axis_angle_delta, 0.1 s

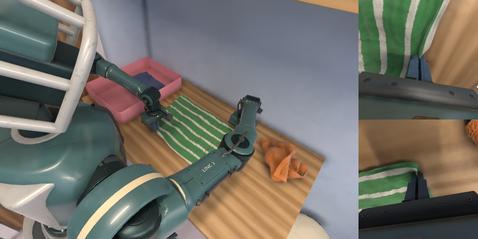R 633 -159 773, 1 3 -100, 0 -100 -3, 3. L 390 143 776, 3 1 -100, -100 0 -3, 3. Base. Camera 29 -351 1475, 50 47 -72, 70 -72 2

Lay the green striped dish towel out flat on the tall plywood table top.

right position: -0.1 0.0 -0.1; rotation: 0.19 0.75 -0.64 0.1; gripper: 0.0
left position: 0.3 -0.1 1.6; rotation: 0.77 -0.61 0.17 3.1; gripper: 0.0
base: 0.0 0.0 0.0
